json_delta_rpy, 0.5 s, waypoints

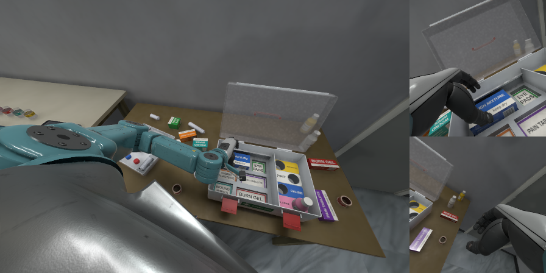R 551 -361 346, -5 8 -100, 96 27 -3, 31, tips 15 24 125, 21 70 125, 4 70 125. L 444 138 109, 38 -19 -90, -87 -41 -28, 64, tips 15 -7 125, 21 -85 125, 4 -86 125. Base. Camera 131 47 592, 50 40 -77, 62 -79 0

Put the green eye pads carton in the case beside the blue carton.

{"right": {"position": {"x": -0.1, "y": 0.3, "z": -0.1}, "thumb": {"thumb_x": -0.1, "thumb_y": 0.1, "thumb_z": 0.0}, "index": {"index_x": 0.0, "index_y": 0.1, "index_z": 0.0}, "middle": {"middle_x": 0.0, "middle_y": 0.1, "middle_z": 0.0}}, "left": {"position": {"x": -5.2, "y": 91.5, "z": 34.4}, "rotation": {"roll": 0.7, "pitch": 1.6, "yaw": 6.5}, "grip": 0.68, "thumb": {"thumb_x": 0.1, "thumb_y": 0.6, "thumb_z": 0.0}, "index": {"index_x": 0.0, "index_y": -1.7, "index_z": 0.0}, "middle": {"middle_x": 0.1, "middle_y": -0.2, "middle_z": 0.0}}, "base": {"forward": -0.3, "left": 0.2, "turn_left": 0.0}}
